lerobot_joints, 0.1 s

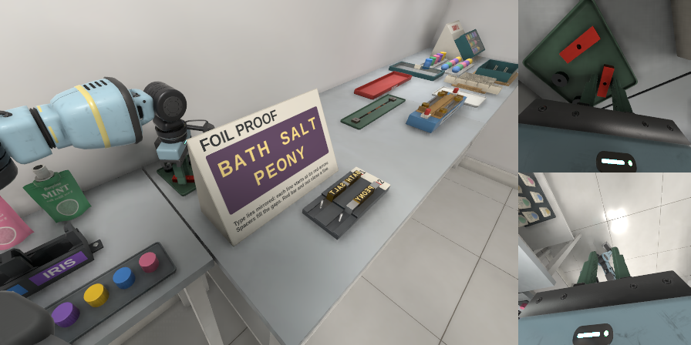R joints 115 82 -57 127 106 -110 78, 361 -383 984, 0 2 -100, -49 -87 -1, 26. L joints 120 51 -93 76 89 -86 -46, 595 394 822, -1 1 -100, -94 -33 0, 26. Torso joints 334. Base. Head 21 40. Camera 217 30 1244, 71 27 -65, 36 -93 0
{"right_j1.pos": 115.1, "right_j2.pos": 81.8, "right_j3.pos": -57.1, "right_j4.pos": 127.2, "right_j5.pos": 106.3, "right_j6.pos": -110.5, "right_j7.pos": 77.9, "right_grip.pos": 24, "left_j1.pos": 119.7, "left_j2.pos": 51.5, "left_j3.pos": -92.9, "left_j4.pos": 76.3, "left_j5.pos": 89.5, "left_j6.pos": -85.7, "left_j7.pos": -45.7, "left_grip.pos": 24, "t1.pos": 334.5, "forward.pos": 0.0, "left.pos": 0.0, "turn_left.pos": 0.0, "pan.pos": 21.0, "tilt.pos": 40.4}

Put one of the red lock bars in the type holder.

{"right_j1.pos": 115.1, "right_j2.pos": 81.8, "right_j3.pos": -57.0, "right_j4.pos": 127.2, "right_j5.pos": 106.4, "right_j6.pos": -110.5, "right_j7.pos": 77.9, "right_grip.pos": 24, "left_j1.pos": 119.7, "left_j2.pos": 51.4, "left_j3.pos": -92.8, "left_j4.pos": 76.3, "left_j5.pos": 89.5, "left_j6.pos": -85.8, "left_j7.pos": -45.7, "left_grip.pos": 0, "t1.pos": 334.5, "forward.pos": 0.0, "left.pos": 0.0, "turn_left.pos": 0.0, "pan.pos": 21.0, "tilt.pos": 40.4}
